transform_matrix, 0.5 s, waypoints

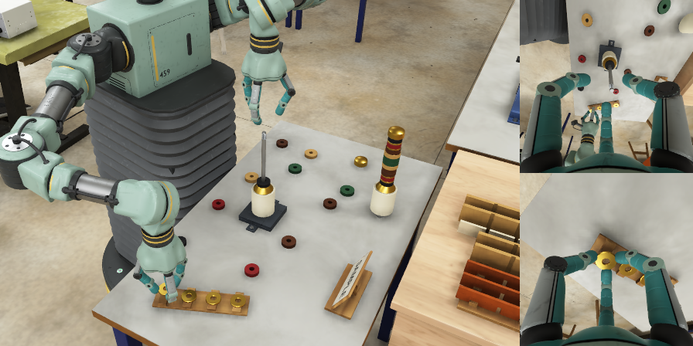R 507 -427 35, 0 0 -100, 81 58 0, 26, tips 0 -23 146, 19 12 146, -15 9 144. L 470 -73 289, 0 0 -100, 64 77 0, 54, tips 0 35 146, 30 -17 146, -30 -17 147. Base. Camera 1112 -852 888, -51 61 -61, 76 65 1
right matrix: -0.580 0.814 -0.003 0.507 0.814 0.580 0.001 -0.427 0.003 -0.002 -1.000 0.035; gripper: 0.026; thumb: 0.000 -0.023 0.146; index: 0.019 0.012 0.146; middle: -0.015 0.009 0.144
left matrix: -0.766 0.643 0.000 0.470 0.643 0.766 -0.004 -0.073 -0.003 -0.003 -1.000 0.289; gripper: 0.054; thumb: 0.000 0.035 0.146; index: 0.030 -0.017 0.146; middle: -0.030 -0.017 0.147
base: 0.000 0.000 0.000

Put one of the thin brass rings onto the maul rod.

right matrix: -0.670 0.742 -0.001 0.503 0.742 0.670 0.001 -0.351 0.001 0.000 -1.000 0.125; gripper: 0.012; thumb: 0.000 -0.008 0.140; index: 0.007 -0.003 0.138; middle: -0.008 0.003 0.140
left matrix: -0.766 0.643 0.002 0.413 0.643 0.766 -0.004 -0.011 -0.004 -0.001 -1.000 0.214; index: 0.030 -0.018 0.146; middle: -0.031 -0.018 0.147
